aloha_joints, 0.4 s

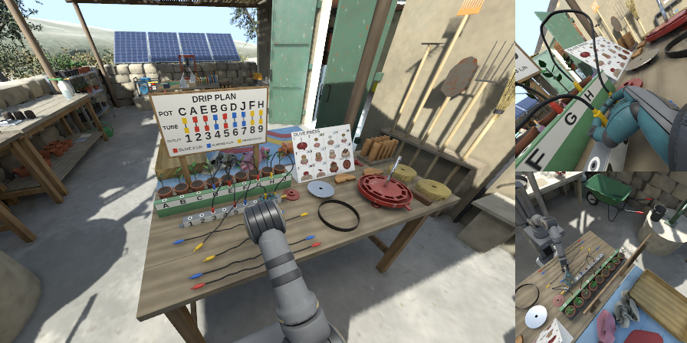R joints -6 54 -17 100 28 -52 88, 657 -137 899, 98 14 -13, 14 -99 -4, 2, tips 16 28 90, 16 48 91, 5 38 52. Torso joints 522. Base. Head -20 34. Camera 23 129 1513, 78 -28 -57, -34 -94 0
[-0.107, 0.948, -0.298, 1.745, 0.493, -0.915, 1.528, 0.03, 0.016, 0.028, 0.090, 0.016, 0.048, 0.091, 0.005, 0.038, 0.052, 0.522, 0.000, 0.000, 0.000, -0.346, 0.601]

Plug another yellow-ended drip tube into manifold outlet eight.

[-0.103, 0.956, -0.294, 1.742, 0.491, -0.916, 1.536, 0.00, 0.017, 0.042, 0.083, 0.018, 0.036, 0.084, 0.005, 0.038, 0.053, 0.522, 0.000, 0.000, 0.000, -0.346, 0.601]
